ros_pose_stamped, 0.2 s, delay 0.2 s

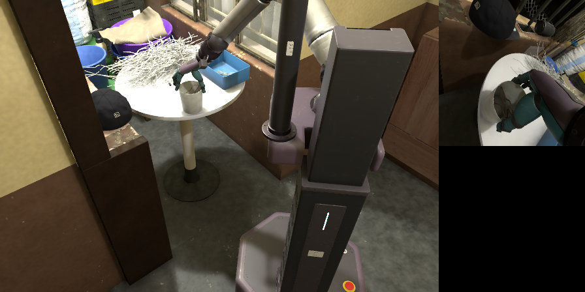R 373 493 822, 0 0 -100, 9 100 0, 95, tips 15 -8 123, 21 101 126, 4 103 125, -12 102 122, -27 99 105. Camera -778 197 1629, 72 12 -69, 14 -99 -2
pose: {position: {x: 0.3727, y: 0.4930, z: 0.8223}, orientation: {x: 0.046, y: 0.999, z: 0.001, w: 0.002}}
gripper: {position: 0.0947}
thumb: {thumb_x: 0.0146, thumb_y: -0.0080, thumb_z: 0.1234}
index: {index_x: 0.0211, index_y: 0.1009, index_z: 0.1257}
middle: {middle_x: 0.0039, middle_y: 0.1026, middle_z: 0.1253}
ring: {ring_x: -0.0122, ring_y: 0.1022, ring_z: 0.1217}
little: {little_x: -0.0273, little_y: 0.0994, little_z: 0.1049}

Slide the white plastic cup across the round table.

pose: {position: {x: 0.3728, y: 0.4927, z: 0.8221}, orientation: {x: 0.046, y: 0.999, z: 0.000, w: 0.002}}
gripper: {position: 0.0764}
thumb: {thumb_x: 0.0156, thumb_y: 0.0041, thumb_z: 0.1254}
index: {index_x: 0.0211, index_y: 0.0994, index_z: 0.1256}
middle: {middle_x: 0.0040, middle_y: 0.1006, middle_z: 0.1253}
ring: {ring_x: -0.0122, ring_y: 0.0982, ring_z: 0.1217}
little: {little_x: -0.0281, little_y: 0.0977, little_z: 0.1057}
